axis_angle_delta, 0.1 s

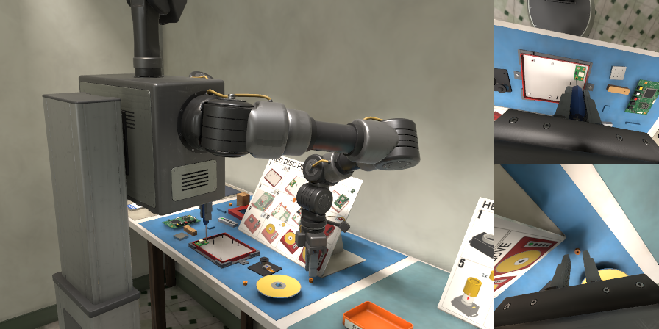R 402 -219 37, 0 0 -100, -57 -82 0, 24. L 326 155 110, 0 0 -100, 14 99 0, 19. Base. Camera -483 -906 622, 66 71 -25, 73 -68 1

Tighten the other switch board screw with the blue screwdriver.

right position: 0.0 0.0 0.0
left position: -0.1 0.0 0.5; rotation: 0.00 0.01 1.00 1.0; gripper: 0.0
